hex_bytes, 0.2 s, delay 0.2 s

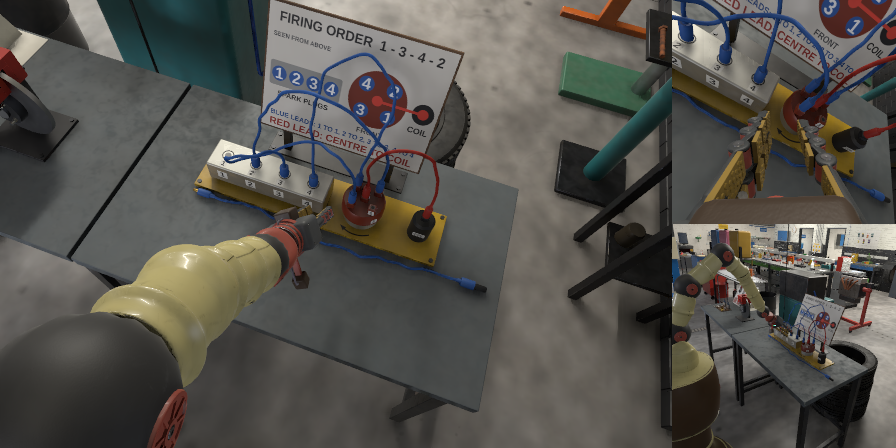R 16 810 450, 31 67 67, 89 -45 4, 32. Base. Camera 993, 6 88 47, 100 -7 0

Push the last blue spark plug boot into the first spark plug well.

64D9AF84E8EE75469EC17800800800
